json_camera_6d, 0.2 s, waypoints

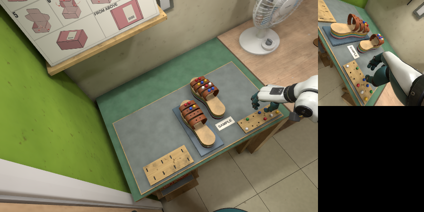R 417 8 801, 17 46 87, -81 -44 40, 22, tips 15 28 124, 24 65 125, 7 65 125, -10 40 66, -22 39 60. Base. Camera 896, -17 -46 -87
{"arm": {"position": [0.417, 0.008, 0.801], "rotation": [-0.566, 0.769, -0.299, -0.806, -0.440, 0.395], "gripper": 0.022, "thumb": [0.015, 0.028, 0.124], "index": [0.024, 0.065, 0.125], "middle": [0.007, 0.065, 0.125], "ring": [-0.010, 0.040, 0.066], "little": [-0.022, 0.039, 0.060]}, "base": [0.000, 0.000, 0.000]}

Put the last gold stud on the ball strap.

{"arm": {"position": [0.472, 0.007, 0.817], "rotation": [-0.567, 0.767, -0.299, -0.806, -0.441, 0.396], "gripper": 0.020, "thumb": [0.015, 0.029, 0.124], "index": [0.024, 0.064, 0.125], "middle": [0.007, 0.065, 0.125], "ring": [-0.010, 0.041, 0.065], "little": [-0.021, 0.039, 0.060]}, "base": [0.000, 0.000, 0.000]}
